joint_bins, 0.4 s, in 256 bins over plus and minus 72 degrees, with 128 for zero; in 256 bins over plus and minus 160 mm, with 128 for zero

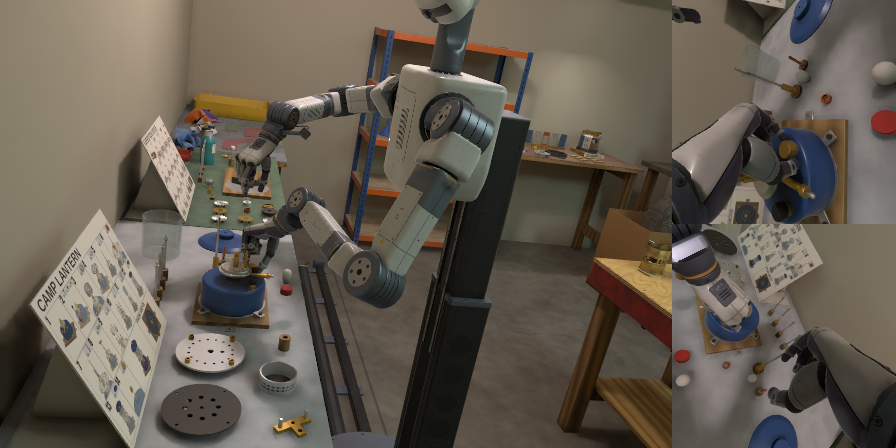R joints 49 72 -65 126 66 -49 10, 443 -216 1063, 0 0 -100, 71 70 0, 27, tips 15 18 124, 15 77 126, 6 44 74, -10 40 66, -22 39 60. L joints 24 16 -67 107 -1 -72 15, 432 -40 915, 27 23 -93, -64 77 1, 17, tips 16 -24 124, 15 -69 126, 7 -44 63, -9 -42 56, -22 -41 52. Torso joints 862. Base. Camera 513 1325 1538, -19 -92 -33, -98 14 15

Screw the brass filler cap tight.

128 128 128 128 127 128 129 73 128 128 128 128 128 128 128 128 128 128 128 128 128 128 128 120 102 137 109 93 92 168 46 127 128 128 128 128 128 128 129 134 127 128 134 129 130 134 128 128 128 128
